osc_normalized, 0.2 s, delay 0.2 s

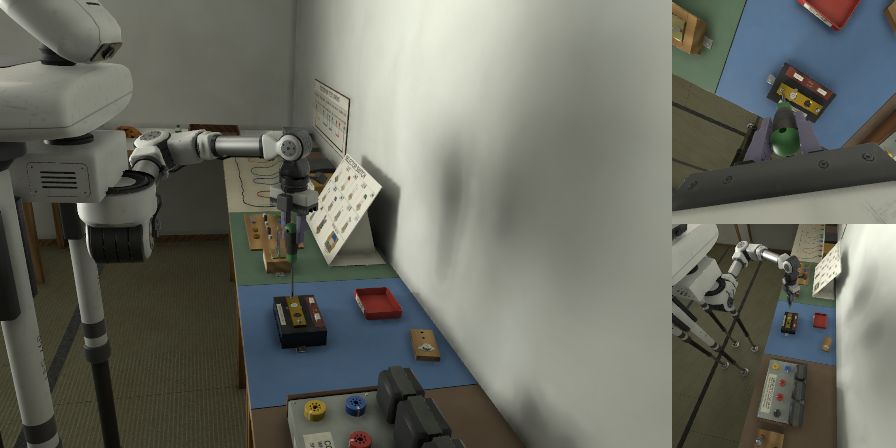R 578 216 227, 2 -1 -100, 75 -66 2, 31. Base. Camera 491 -907 709, 16 92 -37, 99 -14 7

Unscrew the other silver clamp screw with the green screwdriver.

[-0.004, 0.008, 0.001, 0.006, 0.002, -0.655, 0.60, 0.000, 0.000, 0.000]
